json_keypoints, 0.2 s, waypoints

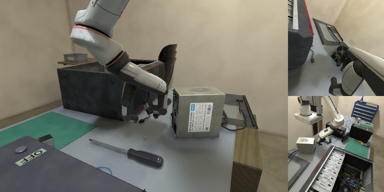R 372 548 68, 1 -1 -100, 74 -67 1, 29, tips 23 31 157, 23 101 157, 9 62 106, -14 57 94, -30 56 84. Camera -50 318 314, 82 46 -33, 49 -87 -1
{"arm": {"points": [371.0, 548.9, 187.7, 353.6, 564.5, 67.5, 390.0, 531.4, 68.0], "thumb": [22.6, 30.6, 157.5], "index": [23.2, 100.5, 156.8], "middle": [9.1, 61.6, 105.5], "ring": [-14.0, 57.0, 94.2], "little": [-30.0, 55.8, 84.3]}}

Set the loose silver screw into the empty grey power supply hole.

{"arm": {"points": [371.1, 546.5, 182.4, 355.6, 561.4, 62.3, 387.1, 531.0, 62.5], "thumb": [23.6, 33.3, 154.9], "index": [24.2, 96.1, 156.5], "middle": [9.1, 61.6, 104.9], "ring": [-14.2, 57.8, 94.0], "little": [-30.0, 55.8, 84.2]}}
